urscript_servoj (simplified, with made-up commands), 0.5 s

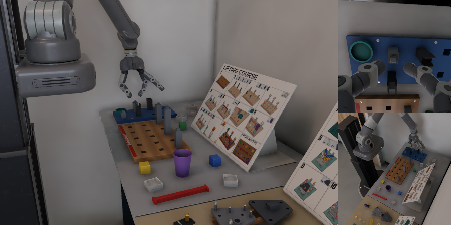R joints -76 46 -28 108 24 37 19, 380 420 908, 6 0 -100, 100 -1 6, 28, tips 0 -27 176, 30 125 157, 0 25 178, -30 124 157. Torso joints 860. Base. Camera 90 -952 1282, 30 90 -32, 95 -32 -1
servoj([-1.3342, 0.8033, -0.4832, 1.8895, 0.4222, 0.6426, 0.3299])
rq_move(207)
set_thumb([0.000, -0.027, 0.176])
set_index([0.030, 0.125, 0.157])
set_middle([0.000, 0.025, 0.178])
set_ring([-0.030, 0.124, 0.157])
set_torso([0.860])
set_base([0.000, 0.000, 0.0000])

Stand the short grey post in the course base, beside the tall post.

servoj([-1.3097, 0.8398, -0.4544, 1.8810, 0.4513, 0.6035, 0.3233])
rq_move(206)
set_thumb([0.000, -0.028, 0.176])
set_index([0.030, 0.126, 0.157])
set_base([0.000, 0.000, -0.0004])
